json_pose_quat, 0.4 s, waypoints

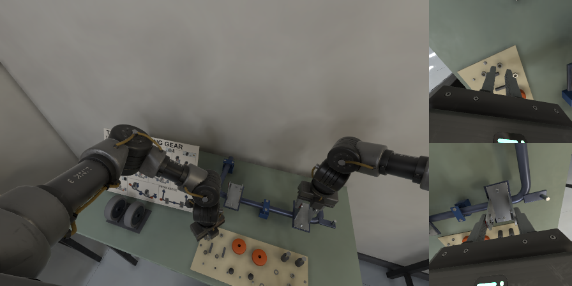R 498 -273 133, -1 0 -100, -17 -99 0, 56. L 379 74 51, 1 0 -100, 69 -73 0, 21. Base. Camera 130 12 815, 68 10 -73, 15 -99 0
{"right": {"position": [0.498, -0.273, 0.133], "rotation": [0.000, -0.997, 0.083, 0.003], "gripper": 0.056}, "left": {"position": [0.379, 0.074, 0.051], "rotation": [0.000, -0.929, -0.370, -0.003], "gripper": 0.021}, "base": [0.000, 0.000, 0.000]}

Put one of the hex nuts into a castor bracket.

{"right": {"position": [0.498, -0.273, 0.134], "rotation": [0.000, -0.997, 0.083, 0.002], "gripper": 0.046}, "left": {"position": [0.376, 0.073, 0.010], "rotation": [0.001, -0.893, -0.449, 0.001]}}
